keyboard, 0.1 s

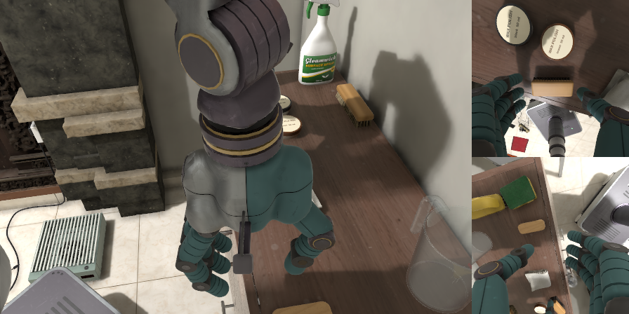R 13 496 318, 6 100 2, -100 6 6, 79, tips 0 -55 232, 37 53 234, 0 52 235, -37 53 234. L 1 572 752, 0 100 1, 47 1 -88, 132, tips 0 81 232, 37 -78 235, 0 -79 235, -37 -78 235. Camera 631, -2 67 74, 100 4 0

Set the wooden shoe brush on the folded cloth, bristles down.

L> f2
